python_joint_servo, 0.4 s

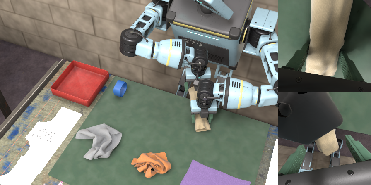R joints 126 5 -96 116 95 -81 84, 317 48 916, -1 1 -100, 44 -90 -1, 85. L joints 114 35 -93 112 85 -87 -77, 450 126 869, -1 1 -100, -44 90 2, 64. Torso joints 393. Base. Camera 1405 322 2158, -58 -31 -75, -44 90 -3
right.servo_j([2.192, 0.083, -1.677, 2.023, 1.660, -1.415, 1.472])
right.gripper.move(0.085)
left.servo_j([1.983, 0.604, -1.624, 1.950, 1.488, -1.518, -1.338])
left.gripper.move(0.064)
torso.move(0.393)
base.move(0.000, 0.000, 0.000)

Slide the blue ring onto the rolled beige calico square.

right.servo_j([2.240, 0.217, -1.636, 2.172, 1.713, -1.438, 1.319])
right.gripper.move(0.100)
left.servo_j([1.984, 0.603, -1.623, 1.951, 1.489, -1.519, -1.337])
